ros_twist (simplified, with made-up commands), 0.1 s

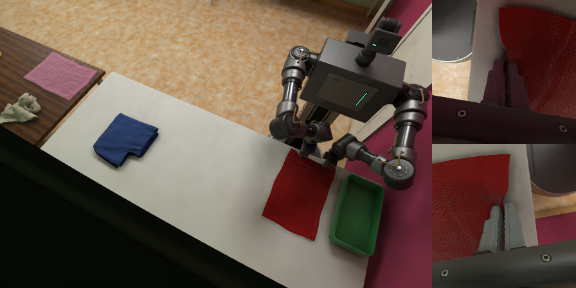R 309 -31 22, 2 0 -100, -100 0 -2, 5. L 314 111 21, 2 0 -100, 100 0 2, 5. Base. Camera 1048 -227 1272, -41 -20 -89, -45 90 1

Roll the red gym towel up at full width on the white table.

right_twist: {linear: {x: 0.027, y: 0.005, z: 0.044}, angular: {x: -0.02, y: 0.47, z: 0.00}}
right_gripper: {position: 0.004}
left_twist: {linear: {x: 0.024, y: 0.000, z: 0.045}, angular: {x: 0.00, y: 0.48, z: 0.00}}
left_gripper: {position: 0.004}
cmd_vel: {linear: {x: 0.000, y: 0.000}, angular: {z: 0.00}}
